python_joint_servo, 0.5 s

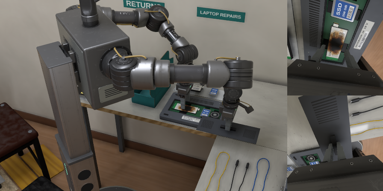R joints 92 36 -123 96 -58 -1 20, 515 -305 111, 0 0 -100, -77 -64 0, 13. L joints 82 -5 -119 77 -61 -2 -57, 483 2 54, 0 0 -100, -77 -64 0, 61. Torso joints 888. Camera -326 -1263 1219, 33 73 -60, 89 -45 -5
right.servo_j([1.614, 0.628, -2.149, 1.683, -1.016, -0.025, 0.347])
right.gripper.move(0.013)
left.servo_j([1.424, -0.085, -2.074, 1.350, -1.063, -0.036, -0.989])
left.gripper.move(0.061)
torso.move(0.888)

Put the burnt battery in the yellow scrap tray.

right.gripper.move(0.000)
left.servo_j([1.402, -0.093, -2.088, 1.326, -1.046, -0.052, -1.000])
